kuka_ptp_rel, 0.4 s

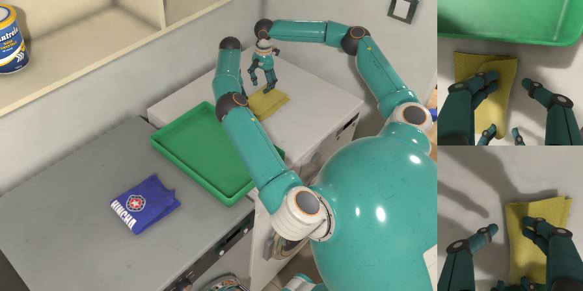R joints 132 55 -98 66 112 -86 -149, 639 -197 29, -2 0 -100, -100 -7 2, 40, tips 0 -29 145, 12 28 147, -12 28 146. L joints 137 22 -99 42 -61 86 52, 630 -41 34, -1 -4 -100, 99 11 -1, 39, tips 0 29 145, 12 -27 146, -12 -28 147. Torso joints 335. Base. Camera -213 726 1003, 53 -44 -72, -65 -76 -1

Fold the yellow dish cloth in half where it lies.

R: PTP_REL {A1 -0.07, A2 0.15, A3 0.01, A4 0.41, A5 -0.06, A6 0.16, A7 0.23}
L: PTP_REL {A1 -0.09, A2 0.57, A3 -0.11, A4 1.74, A5 -0.17, A6 -0.78, A7 1.06}
L: GRIP(40.3)
